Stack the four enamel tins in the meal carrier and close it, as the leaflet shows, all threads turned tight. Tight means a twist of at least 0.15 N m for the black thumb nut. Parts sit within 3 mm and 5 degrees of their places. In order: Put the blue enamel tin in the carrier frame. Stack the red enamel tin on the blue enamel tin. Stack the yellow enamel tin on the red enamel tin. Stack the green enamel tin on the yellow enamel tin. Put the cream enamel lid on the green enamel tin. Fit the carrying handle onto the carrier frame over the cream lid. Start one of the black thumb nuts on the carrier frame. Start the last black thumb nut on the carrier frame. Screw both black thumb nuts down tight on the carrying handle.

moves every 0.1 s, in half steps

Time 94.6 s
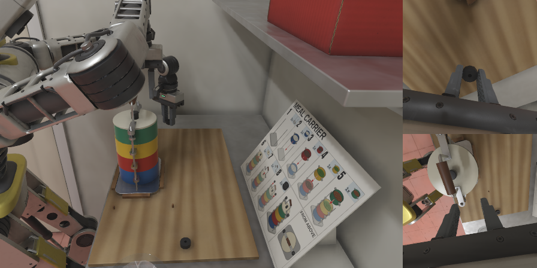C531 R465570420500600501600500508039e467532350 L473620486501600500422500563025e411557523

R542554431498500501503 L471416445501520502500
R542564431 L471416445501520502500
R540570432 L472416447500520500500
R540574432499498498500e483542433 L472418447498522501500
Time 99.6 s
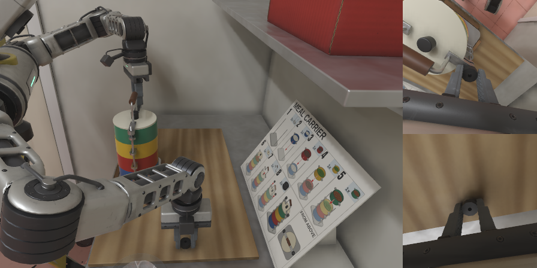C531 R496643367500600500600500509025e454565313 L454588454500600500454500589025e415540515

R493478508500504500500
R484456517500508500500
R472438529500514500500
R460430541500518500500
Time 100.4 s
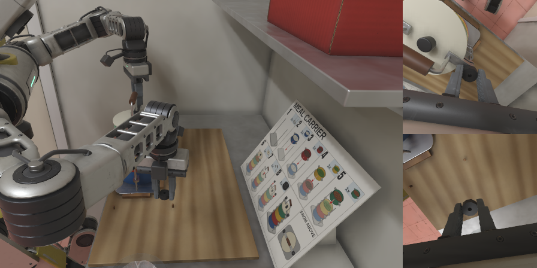C531 R481615383500600500599500488025e456559314 L454588454500600500454500589025e415540515

R448414554499520503500
R448414554498520501500
R448416554500518500500
R447418552500518500500
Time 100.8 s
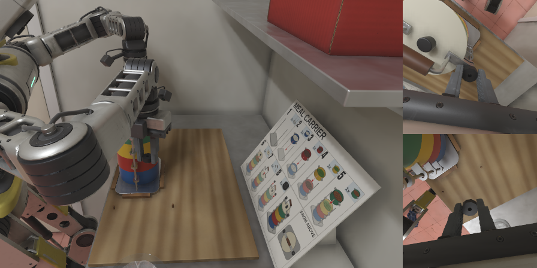C531 R470597394501600500597499475025e461550322 L454588454500600500454500589025e415540515

R450424553501520502500
R450430553501520502500
R451440550501518502500e512450552
R454454547500518500500
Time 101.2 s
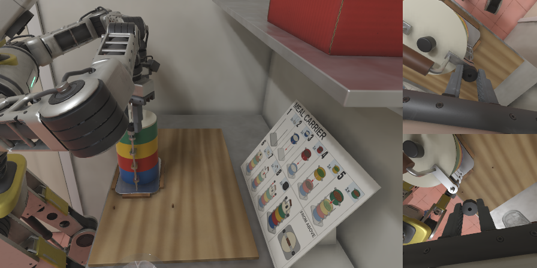C531 R459583405500600500592500461025e464540333 L454588454500600500454500589025e415540515

R465480534500516500500
R479502521501510502500
R491508509503506501500
R497504504
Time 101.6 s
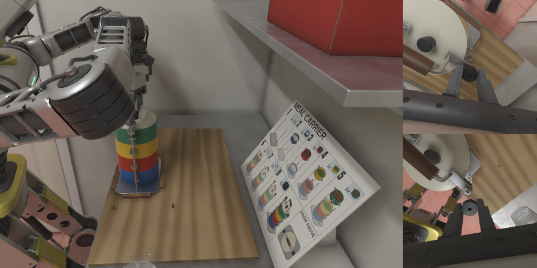C531 R455582409500600500589500455025e466536338 L454588454500600500454500589025e415540515

R500500500500500500500
hold
R501500502
R503502505
R505506506
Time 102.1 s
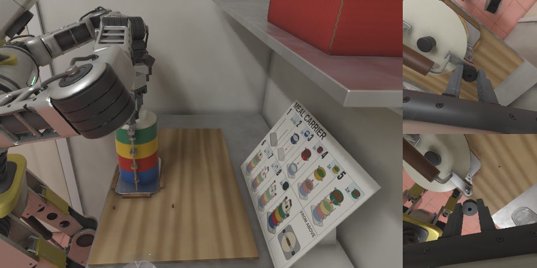C531 R455582410500600500589500455025e466536339 L454588454500600500454500589025e415540515

R506506508
R504506509
R504506509
R504506509
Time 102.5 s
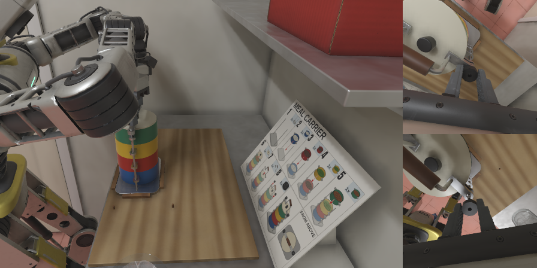C531 R456584412500600500589500455025e467537341 L454588454500600500454500589025e415540515

R504506509
R503506507
R502508504
R501510502
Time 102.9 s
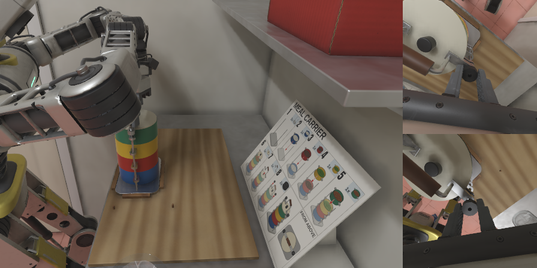C531 R457585413500600500589500455025e467537342 L454588454500600500454500589025e415540515

R500510500
R500510500
R500512500
R500512500
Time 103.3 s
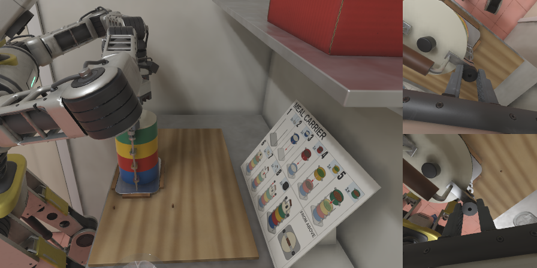C531 R457588413500600500589500455025e468538342 L454588454500600500454500589025e415540515

hold
hold
R500502500500546500500 L500500500500546500500e500500500
R500502500500592500500 L503500501500592500500
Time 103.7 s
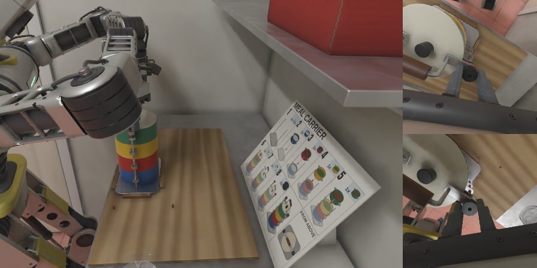C531 R457588413500600500577500436025e468538342 L454588454500600500476500597025e415540515

R500502500500612500500e490476498 L503500501500612500500
R500502500500614500500 L503500501500614500500
R500502500500614500500 L503500501499614498500
R502502499500614500500 L502500499499612498500e504514500
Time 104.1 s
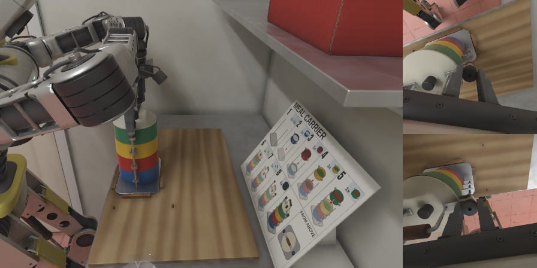C531 R457588413500600500505500400025e466534342 L454588454500600500555500583025e416544515

R501502497500614500500 L502500499500612500500
R501502497500614500500 L502500499500614500500
R501502497500614500500e486474498 L502500499500614500500
R501502497500598500510 L502500499500598500510
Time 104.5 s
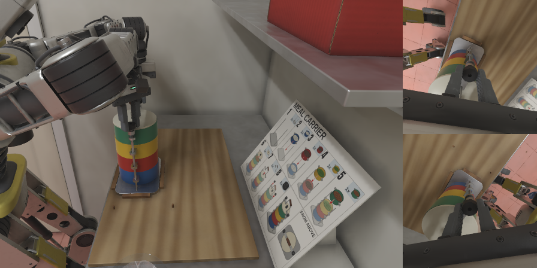C531 R457588413500600500436500423025e463529342 L454588454500600500597500525025e418548515

R501502497500520500509 L502500499499522498509e498496501
R502500499500436500500 L502500499500438500500
R500500500500396500500 L500500500500394500500
R500500500500388500500 L500500500500386500500
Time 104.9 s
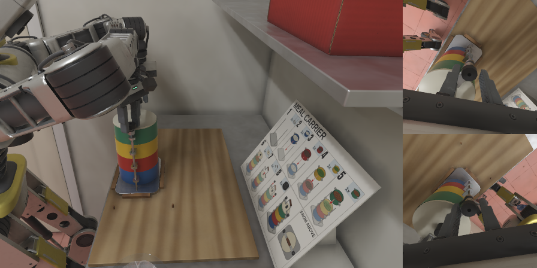C531 R457588413500600500466500406034e464531341 L454588454500600500583500556034e417546515

R500500500500386500500 L500500500500386500500
R500500500500386500500e507516501 L500500500500386500500e494480501
R501500502500386500500 L498500501500386500500
R500500500500386500500 L498500501500386500500
